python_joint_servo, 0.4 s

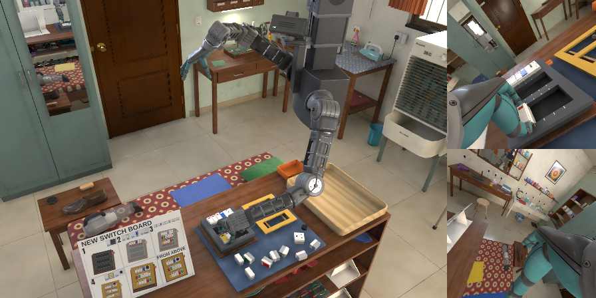R joints 123 8 -90 68 -93 88 -120, 586 39 688, 0 0 -100, 100 0 0, 96, tips 15 -12 123, 21 106 124, 4 106 125, -13 107 122. L joints 14 34 4 64 69 -80 -87, 490 453 80, 0 2 -100, -43 90 2, 25, tips 16 -18 124, 15 -72 125, 7 -45 63, -11 -43 56. Torso joints 540. Base. Camera 648 1582 1380, -10 -81 -58, -99 12 0
right.servo_j([2.148, 0.146, -1.566, 1.191, -1.632, 1.541, -2.096])
right.gripper.move(0.096)
right.move_thumb(0.015, -0.012, 0.123)
right.move_index(0.021, 0.106, 0.124)
right.move_middle(0.004, 0.106, 0.125)
right.move_ring(-0.013, 0.107, 0.122)
left.servo_j([0.236, 0.599, 0.062, 1.122, 1.196, -1.391, -1.525])
left.gripper.move(0.025)
left.move_thumb(0.016, -0.018, 0.124)
left.move_index(0.015, -0.072, 0.125)
left.move_middle(0.007, -0.045, 0.063)
left.move_ring(-0.011, -0.043, 0.056)
torso.move(0.540)
base.move(0.000, 0.000, 0.000)

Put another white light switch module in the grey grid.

left.servo_j([0.227, 0.605, 0.063, 1.145, 1.192, -1.398, -1.507])
left.gripper.move(0.026)
left.move_thumb(0.016, -0.016, 0.124)
left.move_index(0.015, -0.074, 0.125)
left.move_ring(-0.011, -0.043, 0.055)
